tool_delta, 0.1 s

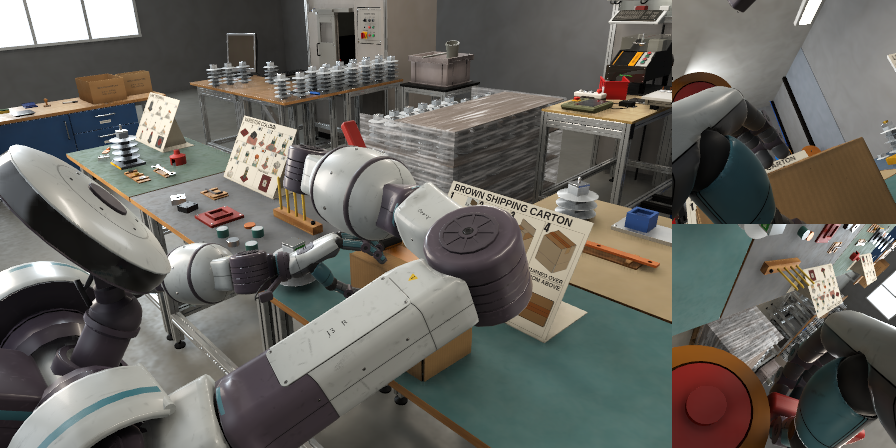R 42 378 1176, 78 0 62, -57 40 72, 17, tips 19 40 153, 33 74 153, 9 80 154. L 38 571 1011, 84 54 2, -53 83 -19, 70, tips 21 -13 153, 30 -103 155, 6 -103 154. Base. Camera 796, -2 41 91, 100 5 0

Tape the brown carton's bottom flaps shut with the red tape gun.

R495511499500500501484t507523492i499492497m499484493 L502510513501499500501t499500500i500501500m499501500 B500500500
